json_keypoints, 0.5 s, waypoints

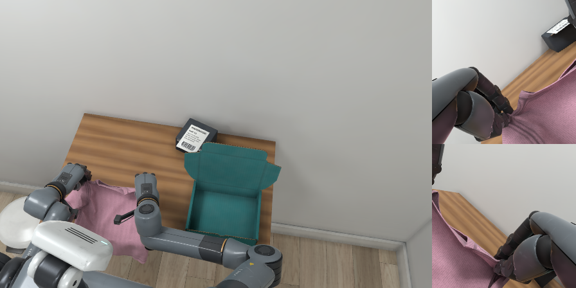R 532 71 86, 41 16 -90, 84 33 44, 0, tips 16 39 124, 24 50 125, 6 51 126, -13 47 121. L 503 262 86, 43 -3 -90, -90 7 -43, 0, tips 15 -47 120, 24 -56 125, 6 -53 124, -13 -48 121. Base. Camera -121 -246 1323, 58 9 -81, 25 -97 8
{"right": {"points": [483.6, 51.7, 194.4, 523.9, 67.7, 82.1, 540.7, 74.3, 90.8], "thumb": [15.6, 38.6, 124.4], "index": [23.7, 50.1, 124.8], "middle": [5.6, 51.3, 125.5], "ring": [-12.6, 47.3, 120.8]}, "left": {"points": [452.3, 265.6, 194.1, 494.5, 262.2, 81.4, 512.5, 260.8, 89.9], "thumb": [14.5, -47.4, 119.9], "index": [24.3, -56.1, 125.1], "middle": [5.6, -52.7, 124.0], "ring": [-12.7, -48.2, 121.2]}, "base": [0.0, 0.0, 0.000]}

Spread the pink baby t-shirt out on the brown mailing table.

{"right": {"points": [529.8, 60.1, 184.3, 560.5, 71.9, 68.4, 577.9, 78.7, 75.5], "thumb": [20.6, 70.5, 109.9], "index": [21.9, 31.2, 116.4], "middle": [5.6, 40.6, 120.2], "ring": [-13.1, 48.0, 120.8]}, "left": {"points": [498.1, 269.3, 184.6, 530.4, 266.8, 68.6, 549.1, 265.3, 75.5], "thumb": [20.0, -64.7, 111.1], "index": [22.5, -38.0, 117.2], "middle": [5.6, -46.7, 121.1]}, "base": [0.1, 0.0, 0.000]}
